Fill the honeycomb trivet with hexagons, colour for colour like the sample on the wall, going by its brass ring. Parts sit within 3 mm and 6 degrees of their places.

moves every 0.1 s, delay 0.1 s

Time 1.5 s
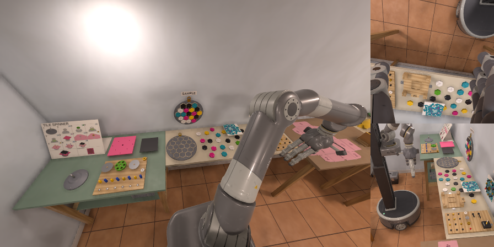C542 R660645348500600500403500475152t500408676i530590678m500590678r470590678e566553326 E486542

hold
Ri500503499r500503499
Ri500513494r500513494
Ri500520490r500520490
Ri500528482r500528482
Ri500522485r500522485
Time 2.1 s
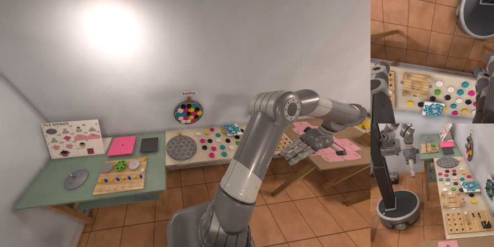C542 R660645348500600500403500475152t500408676i530609669m500590678r470609669e566553326 E486542

Ri500515489r500515489
Ri500508494r500508494
hold
Rt500501500m500499500
R496501500500496500500t500509500m500491500
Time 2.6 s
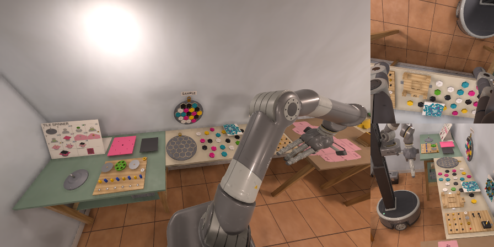C542 R660645348500600500403500475152t500407676i530624658m500590678r470624658e566553326 E486542

R491502500500490500500t500512500m500488500
R483503500500482500500t500511500m500489500
R475504500500474500500t500509499m500490499
R469505500500467500500t500508499m500489499
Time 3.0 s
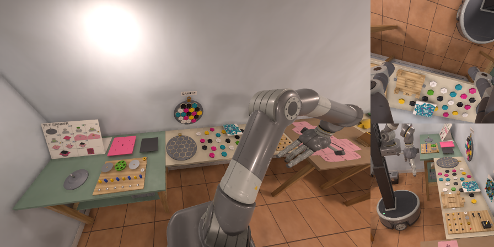C542 R655646348500600500410500456135t500419676i530624658m500578679r470624658e562549322 E486542

R464506500500462500500t500507500m500489500
R462507500500459500500t500507500m500488500
R462507500499459500500t500507500m500488500
R462507500499459501500t500507500m500488500
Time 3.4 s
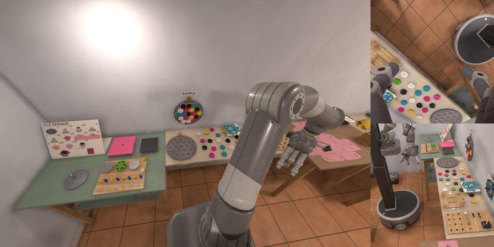C542 R639649348501600500451501413114t500427676i530624658m500564678r470624658e554539313 E486542

R461508501500459501500t500508500m500488500
R462508500500459500500t500508500m500488500
R462507500500458500500t500509500m500488495
R461507500500459501500t500510499m500488489
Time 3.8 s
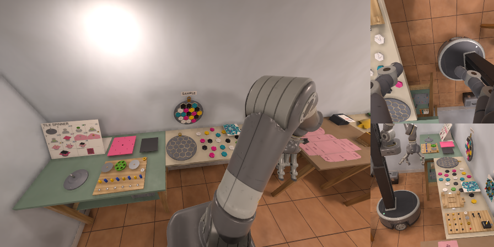C542 R622653348501600500513500401091t500435676i530624658m500550678r470624658e548533303 E486542

R462507500499459501500t500510500m500487483
R462507500499459500500t500510500m500495492
R462507500500459500500t500509500m500496493
R462507500500459501500t500511493m500498496
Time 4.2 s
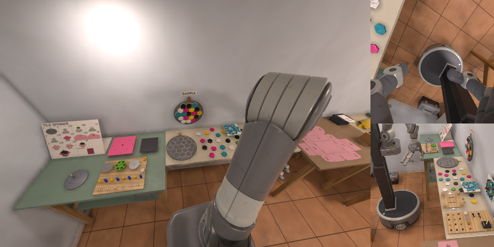C542 R605656348501600500570499429067t500446676i530624658m500536664r470624658e543530294 E486542

R462508500500459501500t500512489m500498496
R461508500500459501500t500512485
R461507500500459500500t500510490m500499499
R462507500500459500500t500503501i500498502m500497499r500498502
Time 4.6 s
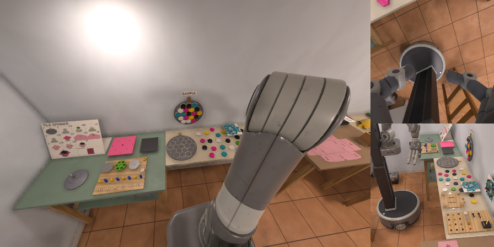C542 R588659348500600500599500485051t500460665i530624658m500534660r470624658e540528287 E486542

R462508500499459501500t500499499i500501499m500500501r500501499
R462508500499458501500t500500496m500501501
R462507500500459501500t500500498i500501499m500499500r500501499
R462507500500459501500i500498501m500498499r500498501
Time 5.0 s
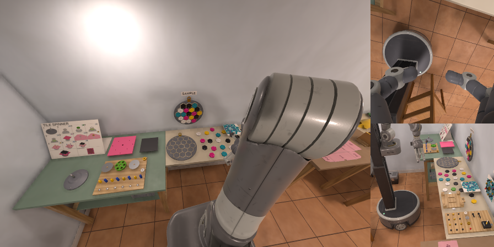C542 R571663348500600500588500548047t500463660i530623659m500533660r470623659e537527283 E486542

R462508499500459500500t500500499i500502498m500501500r500502498
R462508500500459500500t500501497i500504496r500504496
R462507500500459501500t500501497i500505496r500505496
R462507500500459501500i500505496r500505496
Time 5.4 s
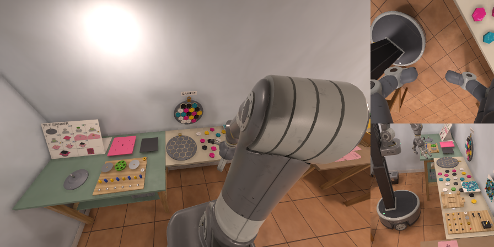C542 R554666348501600500542500591047t500463659i530621660m500534660r470621660e534526282 E486542

R462508500500459501500
R462507500500459501500
R462507500500459501500
R462508500500458500500
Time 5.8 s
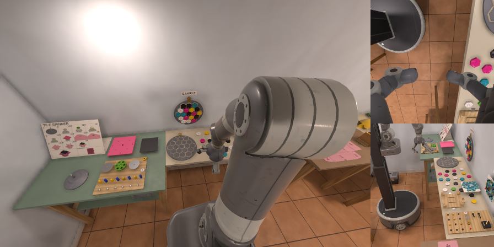C542 R537670348500600500478500598047t500464658i530623658m500534660r470623658e532527283 E486542

R462508500500459500500
R462507500500459501500
R463507500500459501500
R463508500500459501500
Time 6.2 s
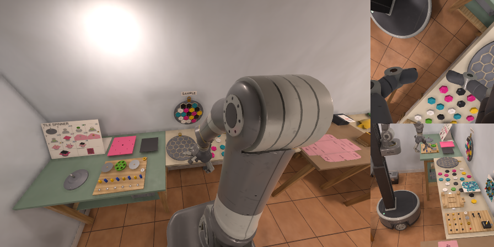C542 R520673348501600500424500565047t500464658i530623658m500534660r470623658e529527287 E486542

R462508501500459501500
R462507500500459500500
R462507500500459500500
R462507500500459501500
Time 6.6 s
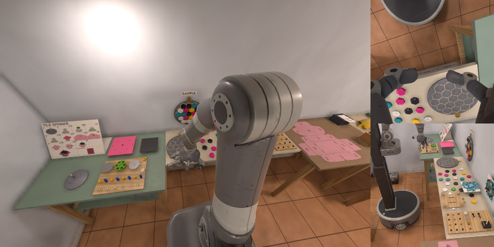C542 R503676348501600500400501506047t500464658i530623658m500534660r470623658e525529293 E486542

R462508500500459501500
R464507500500461501500
R468506500500466501500e496507518
R475505500500473501500
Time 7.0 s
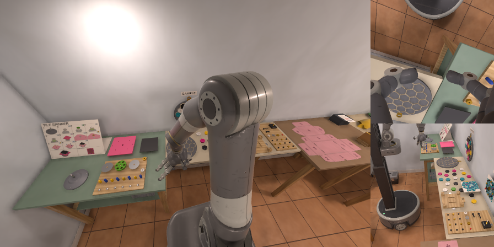C542 R487680348500600500415500447047t500464658i530623658m500534660r470623658e522532301 E486542

R483504501500481501500
R490502500500489500500
R496500500500496500500
hold
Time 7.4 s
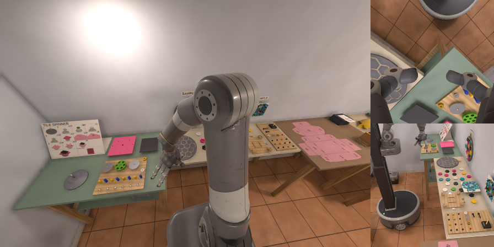C542 R480681348501600500431500427047t500464658i530623658m500534660r470623658e520533304 E486542

R501500500
hold
B500500497
B500500488
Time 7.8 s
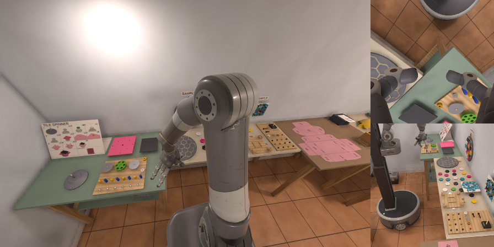C542 R480681348500600500431500428047t500464658i530623658m500534660r470623658e521533304 E486542

B500500475
B500500462
R501500501 B500500452
B500500443
